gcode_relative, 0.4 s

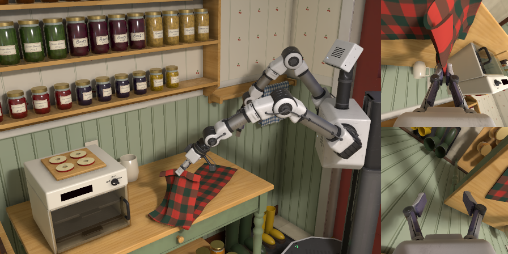R 545 -220 148, 21 -21 -96, 20 97 -17, 81. L 777 400 195, 62 -2 -78, 23 96 16, 5. Camera 482 1867 971, 15 -92 -36, -99 -16 -1

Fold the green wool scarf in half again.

T2 G91 G1 X-25.5 Y-84.1 Z-21.3 A-6.3 B1.7 C-0.9 S0.0
